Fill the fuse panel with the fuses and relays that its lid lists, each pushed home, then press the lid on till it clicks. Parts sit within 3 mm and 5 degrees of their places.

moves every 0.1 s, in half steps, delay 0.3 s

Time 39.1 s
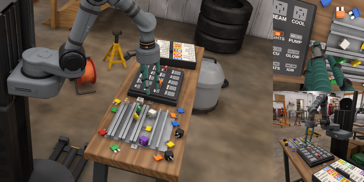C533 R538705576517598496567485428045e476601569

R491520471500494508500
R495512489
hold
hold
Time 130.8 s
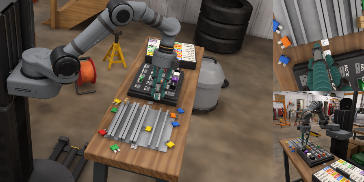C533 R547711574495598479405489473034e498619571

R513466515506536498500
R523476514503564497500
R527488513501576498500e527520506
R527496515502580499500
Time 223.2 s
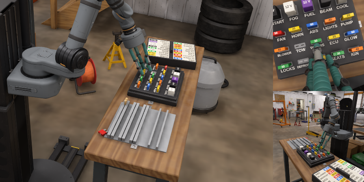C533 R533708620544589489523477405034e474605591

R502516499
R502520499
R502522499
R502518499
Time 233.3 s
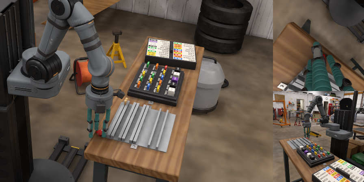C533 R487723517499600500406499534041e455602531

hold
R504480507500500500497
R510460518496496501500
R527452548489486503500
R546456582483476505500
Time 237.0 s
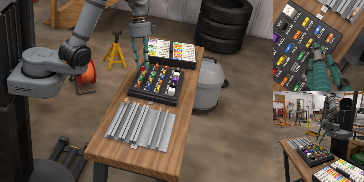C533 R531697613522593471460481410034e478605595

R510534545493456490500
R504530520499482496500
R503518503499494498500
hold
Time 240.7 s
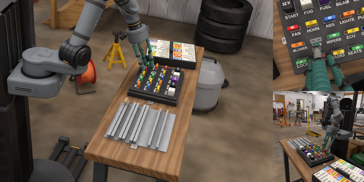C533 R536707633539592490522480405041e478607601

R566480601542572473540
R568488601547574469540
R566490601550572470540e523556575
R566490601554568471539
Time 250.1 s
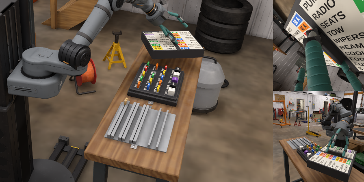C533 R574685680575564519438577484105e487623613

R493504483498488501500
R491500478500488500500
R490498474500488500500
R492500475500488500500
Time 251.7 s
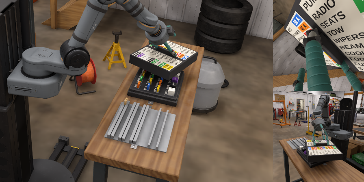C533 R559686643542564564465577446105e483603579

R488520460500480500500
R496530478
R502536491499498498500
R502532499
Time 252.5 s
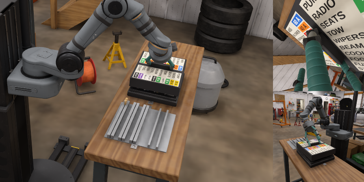C533 R552694623517564575485577438105e494609564

hold
hold
hold
R500500500
hold
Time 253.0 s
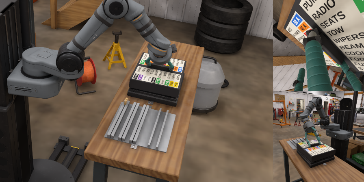C533 R552695623517564575485577438105e494610564

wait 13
R499500498
R501504496501502502500
R501506496501504502500
R499508498
R498510499
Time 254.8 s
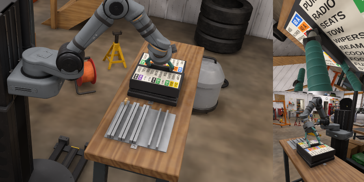C533 R552696623517564575485577438105e494610564

R500510500
R500508500
R500508500
R500510500
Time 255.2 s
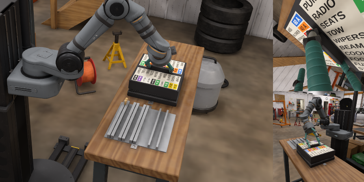C533 R552698622518564575483577438105e495610564

R500510500
R500510500
R500510500
R500516500
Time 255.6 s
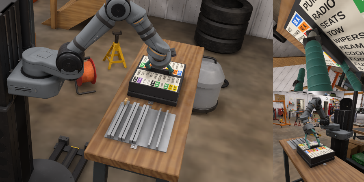C533 R552700622518564575483577438105e497611564

R500520500
R500524500
R500526500
R501526502
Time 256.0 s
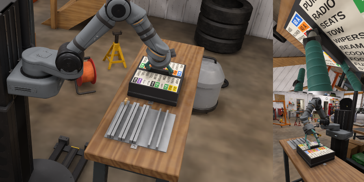C533 R552700622518564575484577438105e497612564

hold
hold
hold
hold
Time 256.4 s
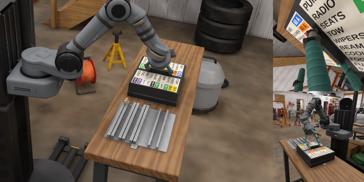C533 R552701622518564575484577438105e498612564

hold
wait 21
R500512500
R500500500501500502510
R500498500501500502509
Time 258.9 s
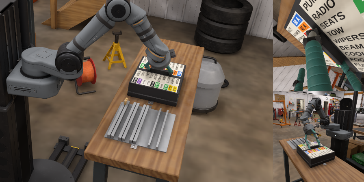C533 R552701622519564575484577438105e498612564

hold
hold
R501498502500500500512
R500480500
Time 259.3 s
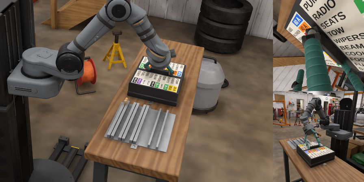C533 R552701622518564575484577439111e497612564

R500458500
R500440500499498498500
R500428500498494492500
R500418500496488487500
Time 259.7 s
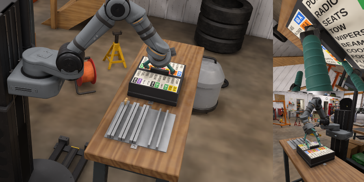C533 R552699622518564575484577439120e496611564

R500414500495486485500
R500434500498488486500e477484513
R500460500499492490500e489488524
R501484504e496494520
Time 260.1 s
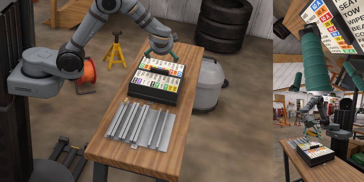C533 R552681622518564575493576436126e488606564

R499498502500498500500
hold
R501500498
hold
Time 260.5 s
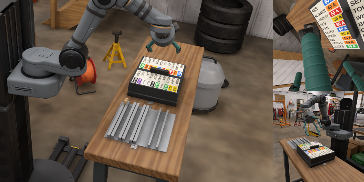C533 R552673622519564575500576435126e484603568

hold
hold
hold
hold
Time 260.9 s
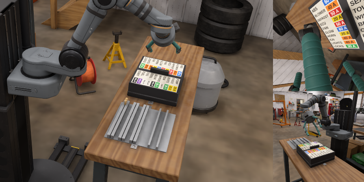C533 R552673622518564575501576435126e484603568

hold
hold
hold
hold
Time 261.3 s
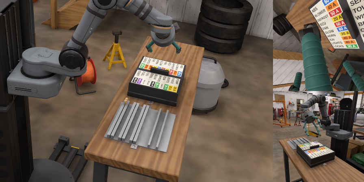C533 R552673622518564575501576435126e484603568

hold
hold
hold
hold
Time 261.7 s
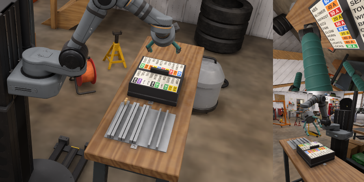C533 R552673622518564575501576435126e484603568

done
